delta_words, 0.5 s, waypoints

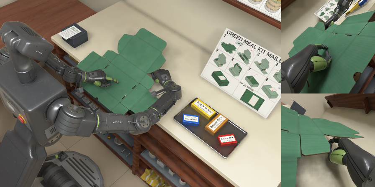R 140 1232 1163, -20 81 55, -28 -58 76, 0, tips 33 78 95, 28 110 121, 6 40 64, -10 37 59, -22 37 55. L -132 1247 1111, 41 90 17, -86 44 -27, 0, tips 33 -76 97, 29 -114 120, 5 -41 64, -10 -38 59, -22 -38 55. Base. Camera 2084, 3 76 65, 100 -5 0

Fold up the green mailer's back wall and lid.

R left 6 up 3 away 2 tipaway 2t500500501i501500500m500500499r499500500l501500500 L left 3 up 1 tipnear 9 tipleft 18t500498498i500511504m500500500r500500500l500500500 B500500500
